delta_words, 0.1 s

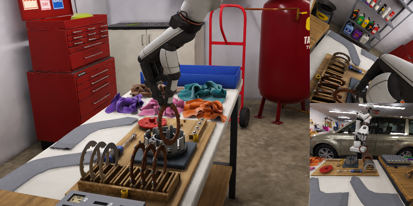R 15 260 848, 10 100 1, -81 8 58, 0, tips 22 58 176, 24 76 178, 9 64 90, -14 60 80, -31 59 72. Base. Camera 506, -1 30 95, 100 4 0

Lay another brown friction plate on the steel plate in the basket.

R left 5 down 10 away 47 tipnear 12 cw 13 tipright 4 open 1t502516495i502484493m500500499r499501500l501500500 B500500500
